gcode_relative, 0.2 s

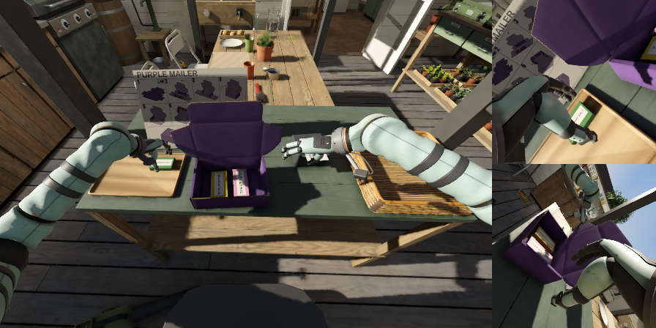R 478 -149 171, 29 21 -93, 14 95 26, 64, tips 13 1 104, 18 77 105, 4 78 105. L 537 281 96, 0 -1 -100, -97 24 0, 66, tips 13 0 105, 18 -78 106, 4 -78 105. Base. Head 0 45. Camera 131 0 578, 63 0 -78, 0 -100 0

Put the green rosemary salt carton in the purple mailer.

T1 G91 G1 X0.0 Y0.0 Z0.0 A0.0 B0.0 C0.0 S63.6
T2 G91 G1 X28.6 Y22.3 Z-11.7 A0.2 B0.0 C7.9 S65.5
